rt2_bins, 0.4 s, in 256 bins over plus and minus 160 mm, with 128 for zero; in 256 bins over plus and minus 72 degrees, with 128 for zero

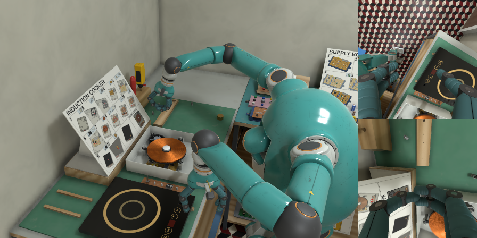R 551 -339 136, 30 -5 -95, -93 18 -31, 0, tips 0 -5 128, 12 2 129, -12 2 129. L 341 292 199, -1 0 -100, 98 18 -1, 78, tips 0 48 146, 12 -47 147, -12 -47 147. Base. Camera 366 1004 976, 5 -83 -55, -100 -7 1

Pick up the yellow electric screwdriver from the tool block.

0 134 110 131 132 125 114 255 128 125 130 128 130 129 128 130 129 128 128 128 128 128 128 97 128 128 128 128 128 128 128 128 128 128 128 128
